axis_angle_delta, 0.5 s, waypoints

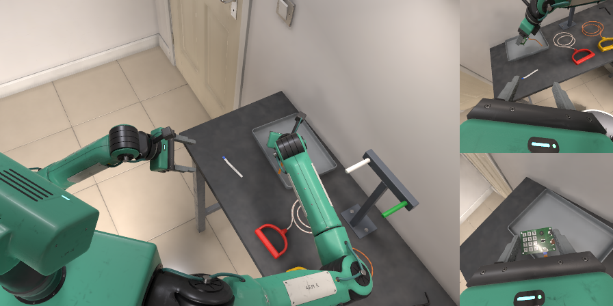R 721 -360 101, 67 8 -74, 2 -100 -8, 69. L 514 -107 217, 39 -68 -62, -92 -24 -31, 70. Camera -52 -297 1159, 54 8 -84, 21 -98 5

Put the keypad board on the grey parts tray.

right position: 4.2 -2.4 -5.3; rotation: -0.86 0.23 -0.45 5.7; gripper: 5.9
left position: 0.0 0.0 0.0
